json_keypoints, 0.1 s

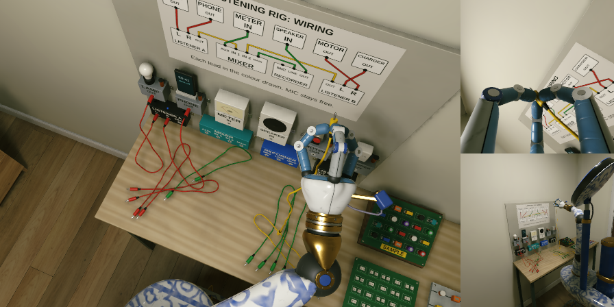R 534 -151 709, 89 26 37, 36 10 -93, 9, tips 0 -11 131, 11 5 132, -12 7 131. Base. Camera 199 -93 1282, 35 13 -93, 38 -92 1
{"arm": {"points": [427.0, -181.6, 664.2, 528.8, -152.2, 722.5, 539.0, -149.2, 696.0], "thumb": [0.0, -10.9, 131.4], "index": [10.7, 5.3, 131.5], "middle": [-12.3, 6.6, 131.2]}, "base": [0.0, 0.0, 0.000]}

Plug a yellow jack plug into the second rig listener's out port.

{"arm": {"points": [427.0, -181.6, 664.3, 530.3, -151.7, 718.6, 537.5, -149.6, 700.0], "thumb": [0.0, -9.4, 131.7], "index": [-5.9, 3.6, 119.6], "middle": [3.8, 1.5, 118.1]}, "base": [0.0, -0.1, 0.000]}
